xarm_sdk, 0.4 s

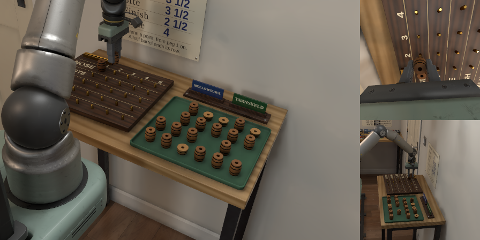R 575 199 947, 0 0 -100, -100 -4 0, 28. Base. Camera -352 -443 1526, 75 31 -59, 44 -89 9
arm.set_servo_cartesian([575.2, 199.0, 946.8, -179.9, 0.1, -87.5])
arm.set_gripper_position(215)
base.move(0.0, 0.0, 0.0)

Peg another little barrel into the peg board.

arm.set_servo_cartesian([575.1, 198.9, 925.1, -179.9, 0.0, -87.5])
arm.set_gripper_position(0)
base.move(0.0, 0.3, 0.0)
